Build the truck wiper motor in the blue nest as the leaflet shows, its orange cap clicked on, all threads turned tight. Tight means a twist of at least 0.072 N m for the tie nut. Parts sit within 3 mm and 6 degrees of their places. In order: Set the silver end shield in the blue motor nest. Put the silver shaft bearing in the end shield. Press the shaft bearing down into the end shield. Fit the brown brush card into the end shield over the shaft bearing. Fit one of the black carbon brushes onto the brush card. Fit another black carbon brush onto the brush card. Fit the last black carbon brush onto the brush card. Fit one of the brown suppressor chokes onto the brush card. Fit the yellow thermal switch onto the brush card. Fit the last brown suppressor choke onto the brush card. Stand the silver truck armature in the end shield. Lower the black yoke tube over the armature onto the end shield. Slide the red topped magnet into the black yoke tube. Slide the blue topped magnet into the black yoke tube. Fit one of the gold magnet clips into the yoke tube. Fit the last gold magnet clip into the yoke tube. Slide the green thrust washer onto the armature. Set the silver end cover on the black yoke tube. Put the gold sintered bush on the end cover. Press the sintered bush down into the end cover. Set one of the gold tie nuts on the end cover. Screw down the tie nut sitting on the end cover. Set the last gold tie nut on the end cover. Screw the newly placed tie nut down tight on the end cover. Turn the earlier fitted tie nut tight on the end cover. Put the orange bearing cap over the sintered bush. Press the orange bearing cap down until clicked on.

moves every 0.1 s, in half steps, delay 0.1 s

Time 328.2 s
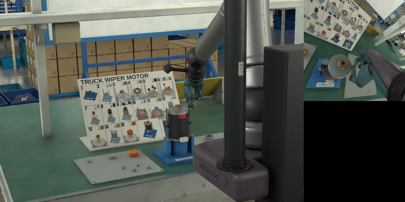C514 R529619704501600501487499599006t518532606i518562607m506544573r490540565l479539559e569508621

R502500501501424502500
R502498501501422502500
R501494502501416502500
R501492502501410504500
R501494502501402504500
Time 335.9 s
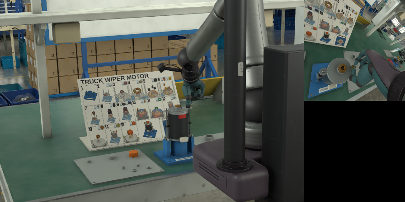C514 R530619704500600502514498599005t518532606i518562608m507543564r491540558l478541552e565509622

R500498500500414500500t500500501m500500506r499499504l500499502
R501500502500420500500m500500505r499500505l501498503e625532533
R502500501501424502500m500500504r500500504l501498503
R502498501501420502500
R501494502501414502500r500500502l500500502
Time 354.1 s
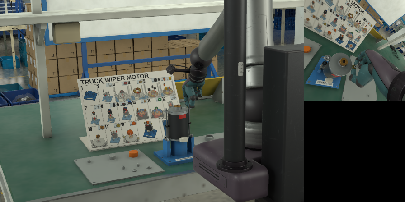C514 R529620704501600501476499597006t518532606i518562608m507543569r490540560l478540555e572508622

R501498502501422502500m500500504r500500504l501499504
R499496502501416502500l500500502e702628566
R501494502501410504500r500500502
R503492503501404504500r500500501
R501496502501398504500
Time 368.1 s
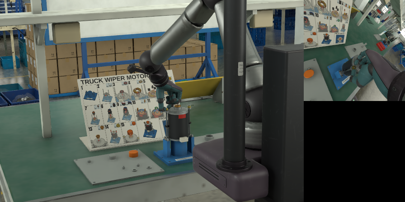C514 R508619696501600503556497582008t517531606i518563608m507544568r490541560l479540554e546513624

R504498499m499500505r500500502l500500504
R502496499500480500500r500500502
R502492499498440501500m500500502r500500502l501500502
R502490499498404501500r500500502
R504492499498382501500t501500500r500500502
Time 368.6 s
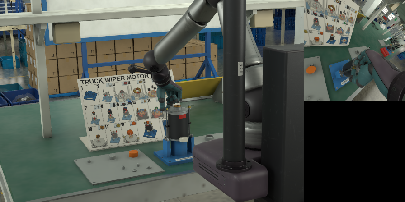C514 R508619696501600502538498593008t517531606i518564608m506544574r490541564l479539559e549511623

R504496499500384500500
R502498499500400500500
R500498500501416502500r500500501
R500498500501426502500
R502500499501428502500e629540565
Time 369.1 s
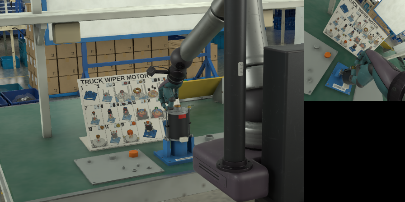C514 R508618696500600501461499592008t518531606i518564608m506544574r490541566l479539560e563508620

R502498501501428502500
R501496502499426502500
R501494502499422502500
R501494502501414502500
R501496502501412504500
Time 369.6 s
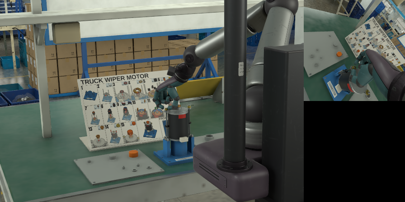C514 R508619696500600500417500556008t518531606i518564608m507544574r490541566l479539560e595523638

R500498500501432504500
R499500498501462502500
hold
hold
hold
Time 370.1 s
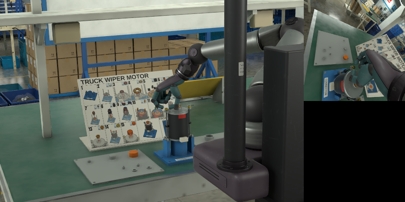C514 R508618697498600501402498522008t518531606i518564608m507544574r490541566l479539560e610546650

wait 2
Rt500505500i501495500
R501500498
R501502498i501495500
R502502499500506500500i500496500
R501502498500536500500t500499499i500497498
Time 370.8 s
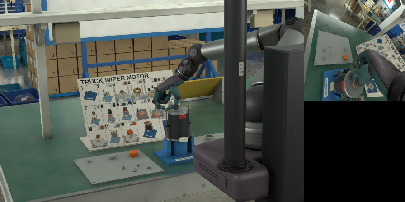C514 R508619696498600500402498522001t518535606i519558608m506544574r490541566l479539560e610546650

R501502498500568500500t500500499i500497498m500500499r500500499l500500499e435380443
R503502495499588498500t500503498i501495498m500500498r500500498l500500498
R503502495500590500500i501496499m500500497r500500498
R503500495502586499500t501504499r500500498l500501498e324368398
R505500497502582499500t502504499i501495499e334406408
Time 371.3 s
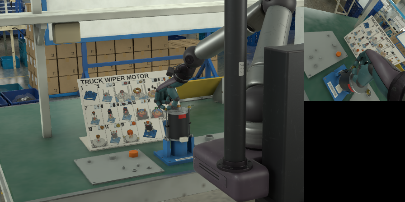C514 R508619696499600500427499569000t516535605i519557607m507544572r490541564l479539558e593522637

R505498497502578499500t502505498m500500499r500500499
R505498497502584499500t502506498i500494498r500500499
R505498497502592499500m500500499l501500499
R505498497502598499500t502507497i501493497m500500499
R505498495502602499500i501492496m500500499r500501499
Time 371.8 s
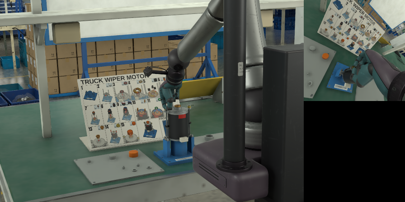C514 R508619696500600501484499599000t517536606i519557607m507544570r490541562l479540556e561508620

R503498495502604499500t502509496i502491496m500500499l500500499
R503500495501604498500m500500499r500500499
R500498494499580498500t500504498i500496498e454526531
Rt500500499i500501500m500500501r500500501l500500501
R501498498500484500500t500497500i499503500m500500501r500500501
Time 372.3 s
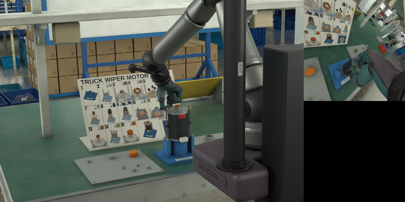C514 R508619696501600502554498584000t518536606i518556608m507544569r490541561l479540555e548512623

R504496499500430500500t500495500i499504499
R504494501500394500500t500497500i499503499
R504494501500378500500t500499500i500503500m500500501r500500501
R502496499500386500500m500500502r500500502l500500501
R502498499501404502500l501499502e576498513
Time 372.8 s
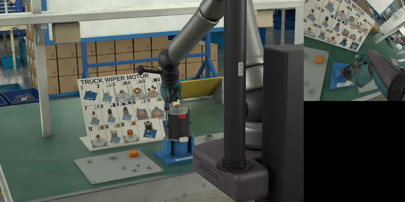C514 R508618696501600501496499600006t518532606i518561608m507544570r490541563l478540556e555508619

R500500500501418502500t500500501m500500503r500500502l501499502
R501500502501424502500
R501500502501426502500r500500502l500500501
R501496502501426502500l500500501
R501496502501426502500e667606590
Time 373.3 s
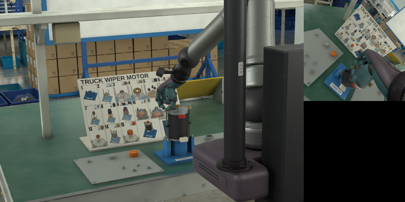C514 R508619696500600501438500578006t518532607i518562608m507544574r490541566l479539559e576512627

R501494502501420504500
R502496501501412504500
R502496501501416504500t500505500i500495500
R500498500501444502500
R499500498i501495500
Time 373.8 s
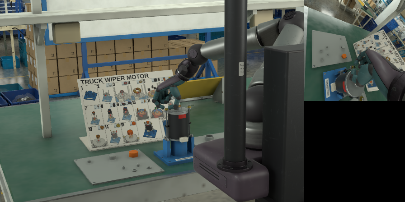C514 R508618697498600501404498528002t518535607i518559608m507544574r490541566l479539559e608541647

R499502496500492500500i500499500
R499502498500508500500t500501498i500496498r500500499
R501504498500542500500m500500499r500500498l500500499
R501504496499574498500t501502498i501495498l500500498
R502504493499590498500m500500498r500500498
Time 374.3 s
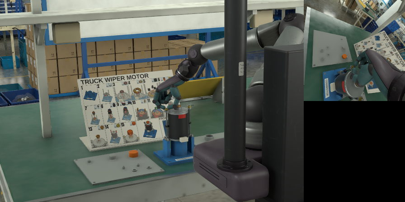C514 R508619697499600501407498536000t517536605i518557607m507544573r490541565l479539559e609543648

R503504495500592500500t501504499i501495498
R503502495500586500500i501494498m500500498r500500498l500501499e324376400
R503500495502580501500t501506498e337414411
R503500495502578499500i501493498m500500498l501501499
R502498493502584499500e379468441
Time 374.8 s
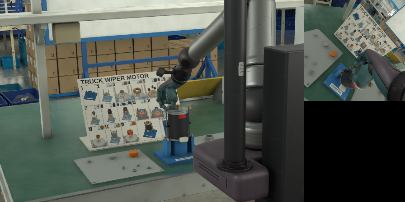C514 R508619697499600501448499586000t517535605i519557607m507544570r490541562l478540557e577512628

R502498493502594499500t502507497i502492497r500500499l500500499
R503498495502600499500t502508497i502491496l500500499
R501500496502604499500t502508496m500500499l500500499
R498500494502604499500t502509495i501490494r499501499l500500499
R498500494501602498500t501509496i501491495m500500499r500501499
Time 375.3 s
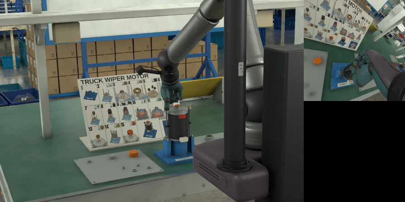C514 R509619696500600501519499598000t518536606i520556608m507544569r490541561l479540555e556509621

R498500494501572498500t500503499i500497499r500500499
R497498497499534498500t500499500i500501500m500500501r500499501l500500501
R499496498500474500500t500496501i500503500
R500496500500422500500t500495500i500504500
R504496501500390500500t500497500
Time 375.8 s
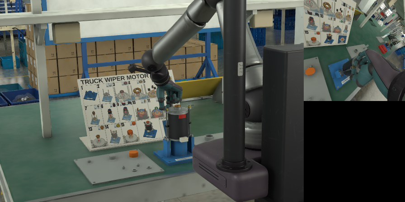C514 R508619696501600502545498589003t518533606i520558608m507544569r490540562l478540556e548512623

R504496499500380500500i499503500m500500502r500500502l501500501
R502496499500392500500m500500503l500500502
R502498499500408500500m499500504r500500502
R502500499501422502500i499500499r500500502
R502500501501426502500r500500502l501500501e614528556
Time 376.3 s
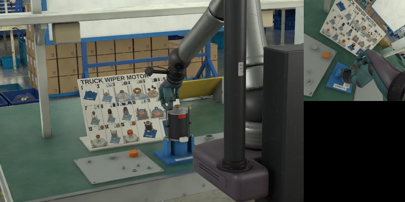C514 R508618696501600501467499594006t518532606i519562608m506544573r490540564l478540558e562508620

R501500502501428502500m500500501
R501496502501428502500r500500501
R501496502501426502500l500499501
R501494502501418502500
R501496502501410502500
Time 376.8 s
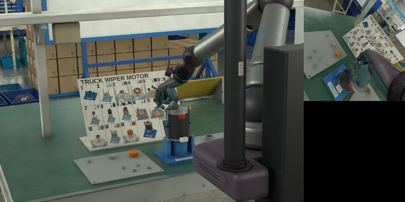C514 R508619696500600501421499561006t518532606i518562607m506544574r490540566l479539559e591520635

R501496502499420504500e600660579
R502498499501448502500
R501498498501474502500
R498498494
R499500496500498500500
